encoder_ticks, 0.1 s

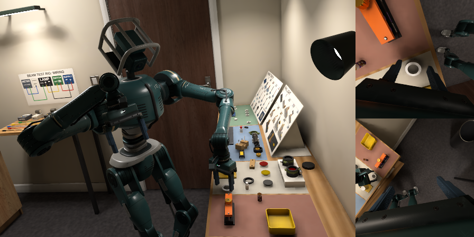R joints 101 74 -64 127 -80 109 -118, 355 -308 362, 28 -4 -96, -14 -99 0, 110. L joints 79 14 -103 79 -97 73 152, 478 29 37, 0 0 -100, -100 10 0, 66. Torso joints 439. Base. Camera 1055 -800 723, -65 68 -34, 75 65 -14
3198,2889,1315,3497,1141,3290,706,110,2953,2207,879,2947,940,2881,3772,66,439,0,0,2048

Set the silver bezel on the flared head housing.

3198,2889,1315,3497,1141,3290,706,110,2952,2212,878,2948,940,2880,3769,65,439,0,0,2048
